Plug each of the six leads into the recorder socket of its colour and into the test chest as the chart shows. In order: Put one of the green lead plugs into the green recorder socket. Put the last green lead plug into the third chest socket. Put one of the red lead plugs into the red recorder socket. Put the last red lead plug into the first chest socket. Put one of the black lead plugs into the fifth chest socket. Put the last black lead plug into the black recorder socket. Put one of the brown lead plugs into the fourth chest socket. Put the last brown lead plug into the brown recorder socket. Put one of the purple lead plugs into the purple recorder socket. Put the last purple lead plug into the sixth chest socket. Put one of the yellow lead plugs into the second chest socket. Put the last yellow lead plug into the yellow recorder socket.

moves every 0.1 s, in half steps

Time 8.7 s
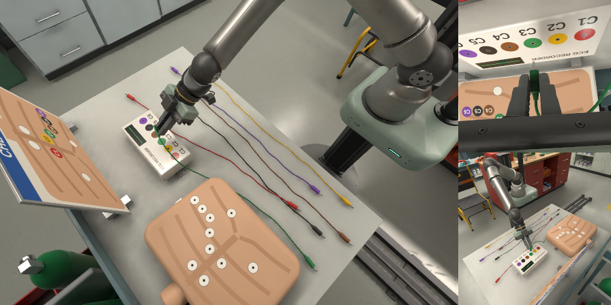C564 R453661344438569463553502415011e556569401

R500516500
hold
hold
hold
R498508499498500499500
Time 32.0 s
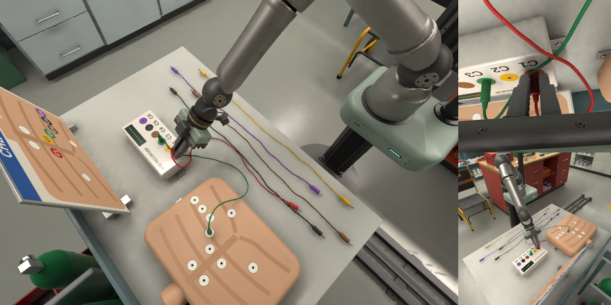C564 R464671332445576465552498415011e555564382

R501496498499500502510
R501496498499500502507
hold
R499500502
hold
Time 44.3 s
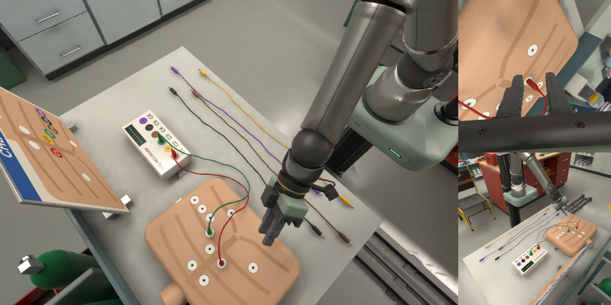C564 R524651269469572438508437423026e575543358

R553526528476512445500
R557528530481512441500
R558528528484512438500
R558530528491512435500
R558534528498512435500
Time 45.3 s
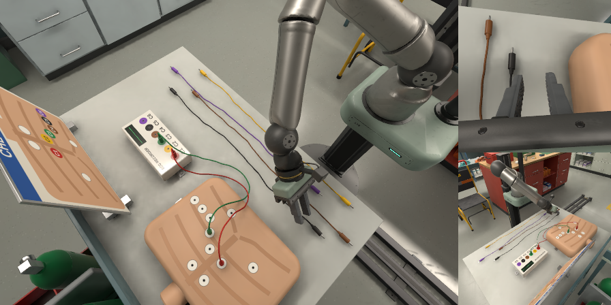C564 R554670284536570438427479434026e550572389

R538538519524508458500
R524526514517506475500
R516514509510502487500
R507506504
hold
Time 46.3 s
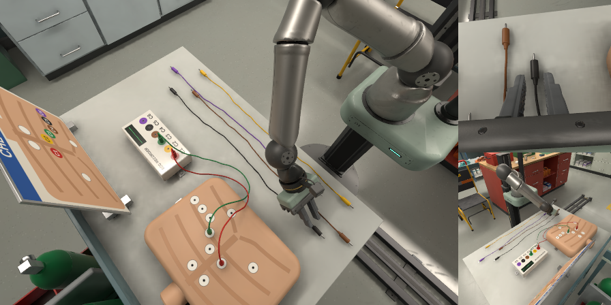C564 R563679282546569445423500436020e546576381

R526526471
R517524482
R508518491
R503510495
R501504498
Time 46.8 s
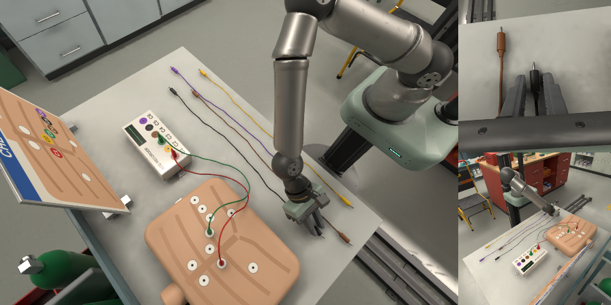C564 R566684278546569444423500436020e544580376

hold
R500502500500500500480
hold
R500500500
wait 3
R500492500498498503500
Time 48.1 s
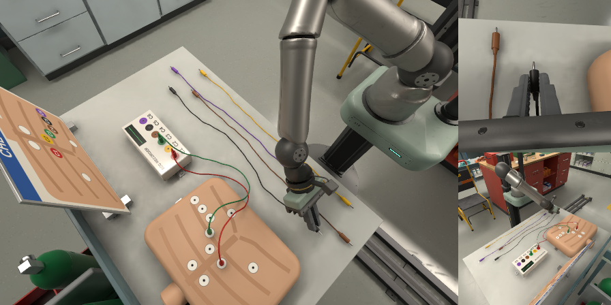C564 R559673279533570437429475434011e549573384

R422436516480490555500
R418434516483488559500
R418436516489488560500
R415442516495488562500
R413450515501488563500
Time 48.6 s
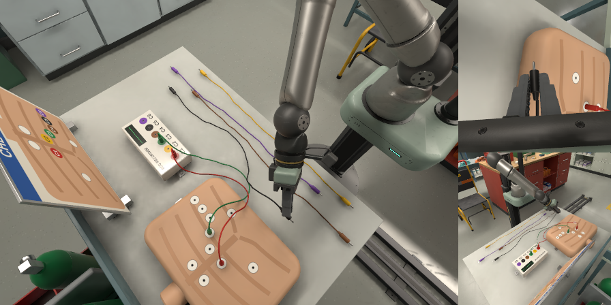C564 R537655284501571430464435433011e560560394

R409456515507488561500
R408460517514488561500
R409464515519488559500
R410464513526488556500
R409468515531488552500
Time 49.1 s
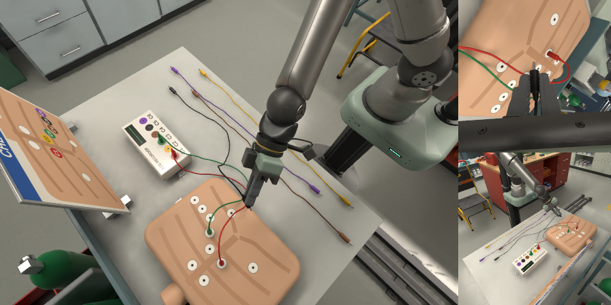C564 R511644288468572439512439422011e571547383

R411478512535488547500
R416490510537488544500
R432506507537490537500
R446522506534492529500
R457532503534494526500
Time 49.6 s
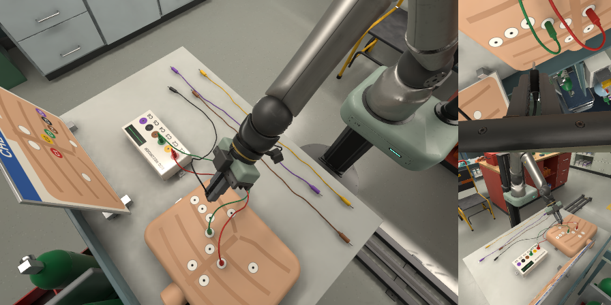C564 R491643290446573458539477411011e578542357

R472548500529494521500
R488558498525494516500
R496558500517498510500
R500548500e508530433
R502532501e503520463
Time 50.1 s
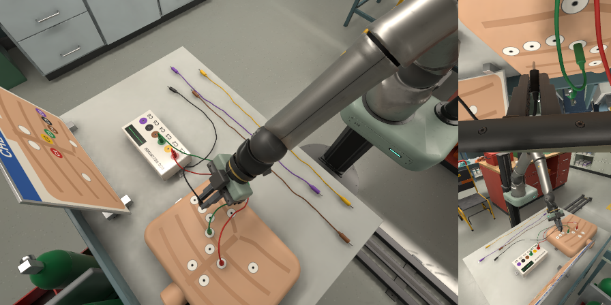C564 R487657290438572469544499410011e581549331

R500518500e499510486
R500508500502500501500e498504496
Re498502499
hold
hold
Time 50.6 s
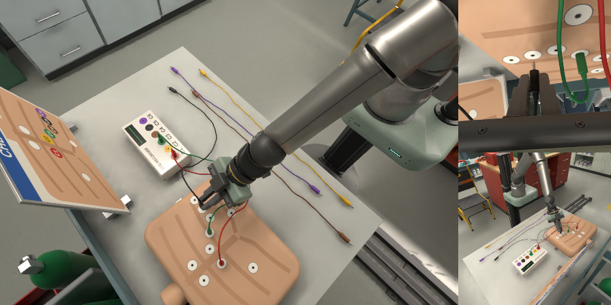C564 R487659290438572469544500410011e581551329

R499506502
R499512502
R500514500
R500514500
R500516500
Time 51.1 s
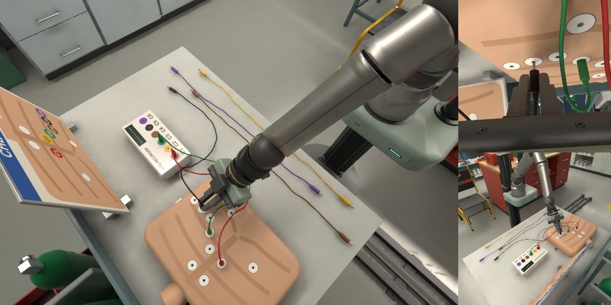C564 R486662290438572469544500410011e580552327

R500518500
R502522501
R502526501501500498500
R502528501502500497500
R502530501
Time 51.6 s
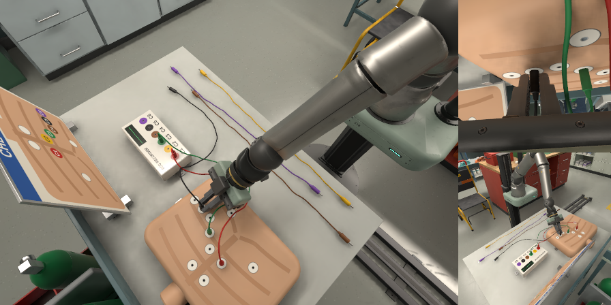C564 R486665290437571469545500410011e579554325

hold
R502524501
R502512501
R502502501502500497500
R502498501
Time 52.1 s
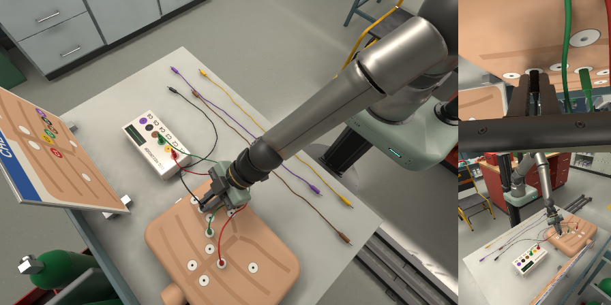C564 R486665290437571469545500410011e579554325

hold
hold
R502498501501500498510
R502498501501500498507
R500498500500500500500
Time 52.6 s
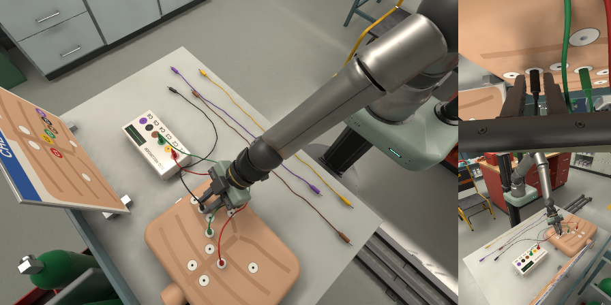C564 R487665290438572469545500410018e579554326

hold
hold
hold
R505492503
R512480507502500501500
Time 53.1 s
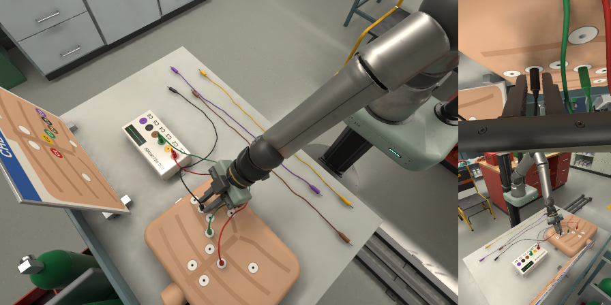C564 R487664291438572469545500410018e580553326

R522460510503498502500
R530442517509496505500
R532432532520490509500
R529432546530482512506
R512442571541476516500
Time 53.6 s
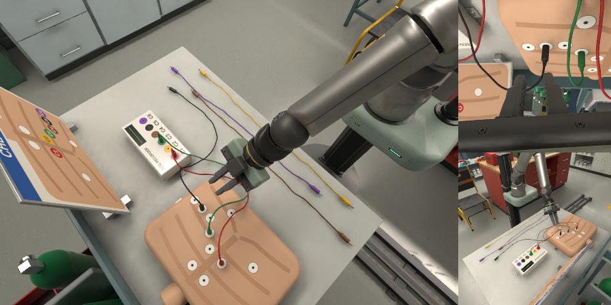C564 R495647300434571475553520418024e593542331

R496456592549472519506
R484472601555472517500
R474486607557472516500
R467502608559470513500e496520466
R462516605560472508500e480534454
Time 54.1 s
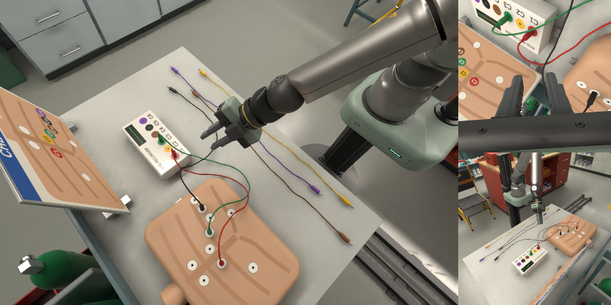C564 R489643329428570494565564459027e599541329

R457522604560472504500e467544449
R455524603561472502500e457554446
R457528604560472499500e451562449
R458528603559472497500e446572453
R459530601560474492500e443580459
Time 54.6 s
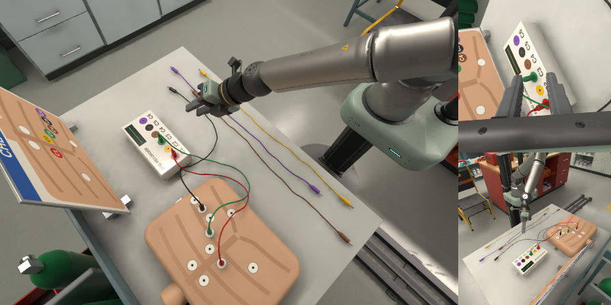C564 R477650358428568514569569519027e586556316

R461536597560474488500
R465548595559474485500
R467556594558474482500
R469562588557474480500
R471562587555476476500
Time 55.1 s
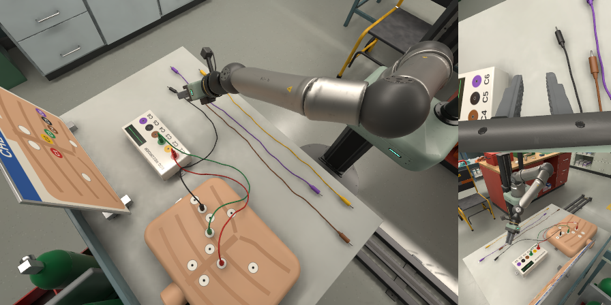C564 R467665384434566535567531568027e568584309

R475560580550478476500e448608503
R479552571542482478500
R484536548527488485500
R491520527514494492500
R497508510506496497500
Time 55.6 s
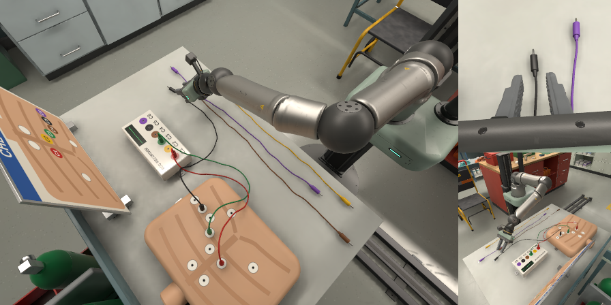C564 R462675398439565545559500580027e558603312

R499502502
hold
hold
R491506504
R481512512500500500494
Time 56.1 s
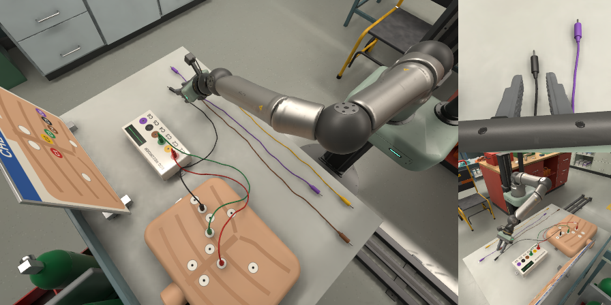C564 R461676399438564545559500581027e557605312

R471520523
R465526526
R469528522
R480524514
R489516507
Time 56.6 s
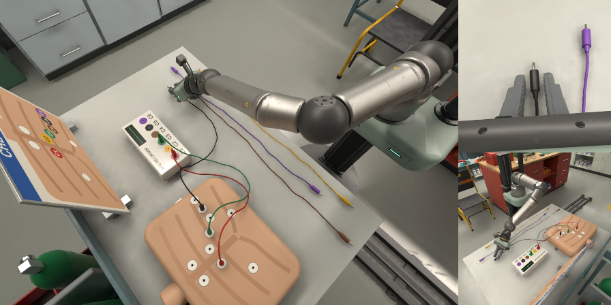C564 R454683404438565545559500581021e551609320

R494510503
R497506501
hold
hold
R502498501500500500479
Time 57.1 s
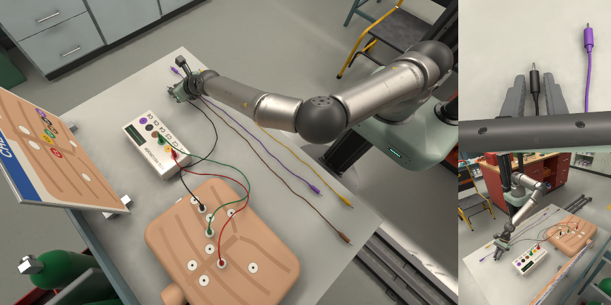C564 R453684405438565545559500581020e550611321

hold
R500500500
hold
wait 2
R500490500495502504500e501498498
R499480497489506507500e503484499
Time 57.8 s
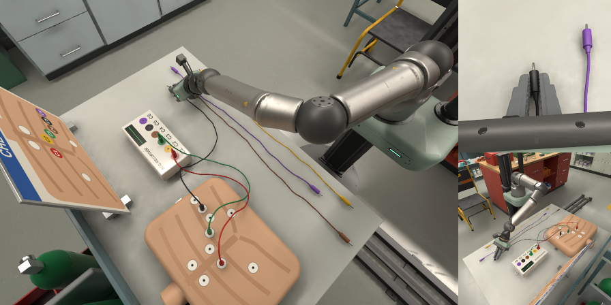C564 R453682405438564544560503580011e550611321

R497466489477510512500e502464505
R496456479464514519500
R495450468453518522500
R491450456447522521500
R491450451444524519500
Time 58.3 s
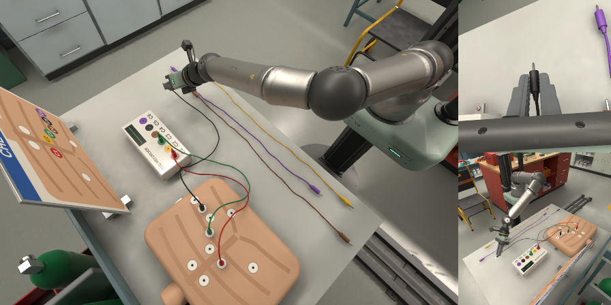C564 R452670396432567529568544559011e552593324

R490450448443524516500
R490450448440526512500e519418540
R490450448440526509500
R489452446440526505500
R488454445439528502500
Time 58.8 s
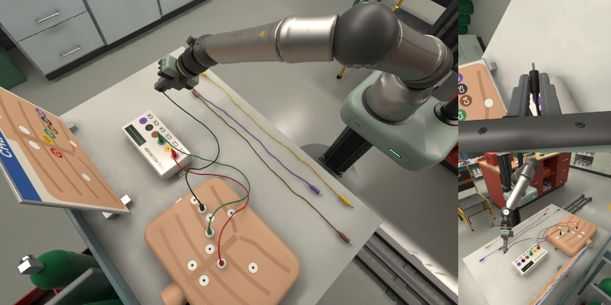C564 R449656381430571506571570506011e557571336

R488456447441528499500
R488458445441528494500
R487464446441530490500e503488511
R485474445442530485500e498500503
R486490444443532484500
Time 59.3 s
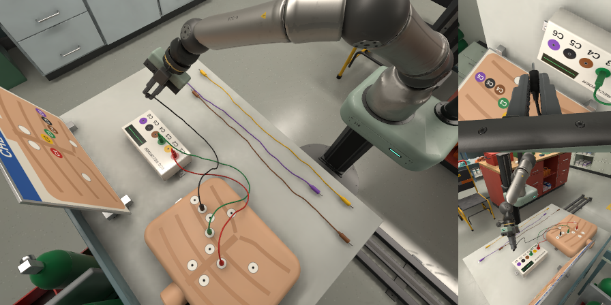C564 R445646366435574485570551450011e559565341

R486504448445534480500
R484520454447532477500
R486534464449532476500
R489546482460528477500
R494556494470522481500
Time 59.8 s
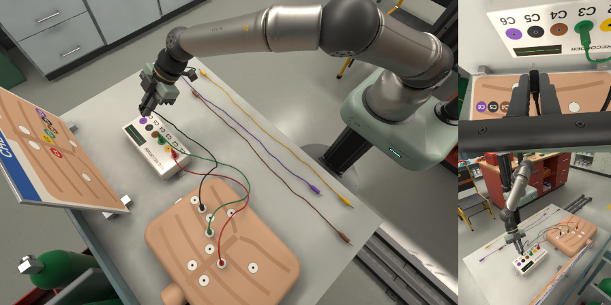C564 R442655357444577469556506417011e552573344

R497556501481514489500
R499546502
R502530501498500499500
R500516500
R500506500
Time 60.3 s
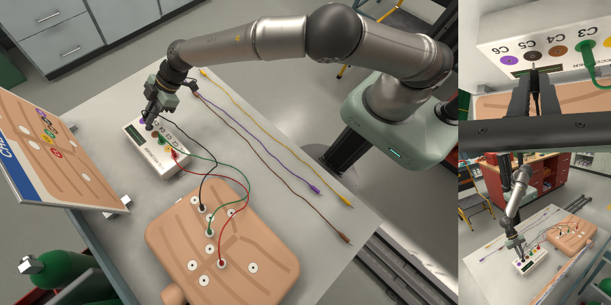C564 R441664357446577466553499415011e548579346

hold
hold
hold
hold
hold
hold
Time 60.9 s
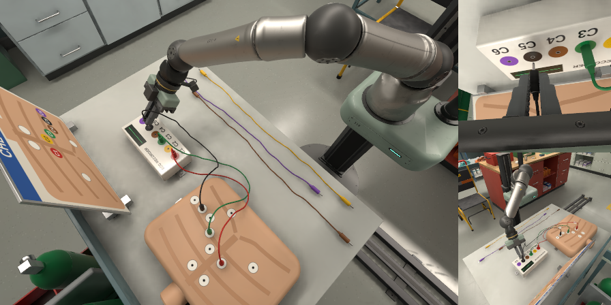C564 R442665357446577466553499415011e548579346

R500506500
R500512500498502499500
R500514500
R500512500
R500514500
